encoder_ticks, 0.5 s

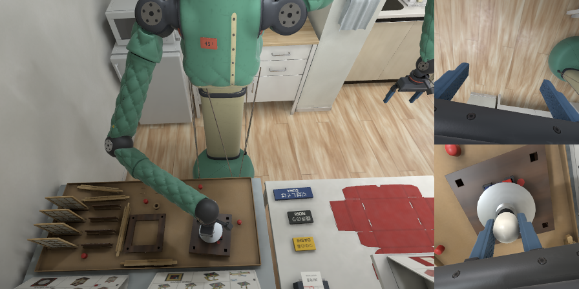R joints 38 26 -60 97 45 -95 154, 697 -45 115, 0 0 -100, 99 -14 0, 34. L joints 26 127 -91 114 115 -28 -28, 149 848 316, 0 0 -100, 0 -100 0, 110. Torso joints 944. Base. Camera 983 25 1146, -57 -4 -82, -2 100 -3
2477,2341,1363,3147,2555,968,3802,34,2338,3495,1017,3348,3359,1732,1724,110,944,0,0,2048

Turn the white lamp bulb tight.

2478,2340,1362,3146,2556,968,3797,44,2338,3495,1018,3348,3359,1732,1724,110,944,0,0,2048
